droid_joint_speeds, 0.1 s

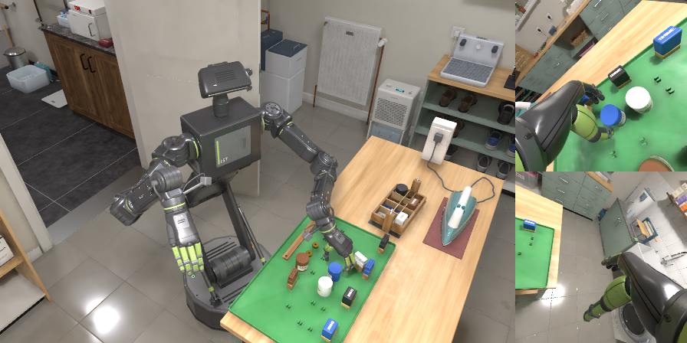R joints 86 56 -39 89 62 -105 26, 521 -399 349, 0 0 -100, 99 -16 0, 96, tips 15 -12 123, 21 106 124, 4 106 125, -13 107 122, -28 104 102. L joints 72 12 -68 68 32 -86 68, 645 78 83, -1 0 -100, -94 -34 1, 58, tips 15 -10 124, 24 -83 125, 6 -84 125, -10 -41 66, -21 -40 59. Torso joints 433. Base. Camera 1223 -668 1256, -63 44 -64, 57 82 0

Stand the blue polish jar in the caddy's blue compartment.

[0.00, 0.00, 0.00, 0.00, 0.00, 0.00, 0.00, 0.00, 0.000, 0.000, 0.000, 0.000, 0.000, 0.000, 0.000, 0.000, 0.000, 0.000, 0.000, 0.000, 0.000, 0.000, 0.000, -0.15, -0.01, -0.04, -0.06, -0.11, 0.16, 0.05, 0.64, 0.000, -0.025, 0.000, 0.000, 0.032, 0.000, 0.000, 0.036, 0.000, 0.000, 0.000, 0.000, 0.000, 0.000, 0.000, 0.000, 0.000, 0.000, 0.00]
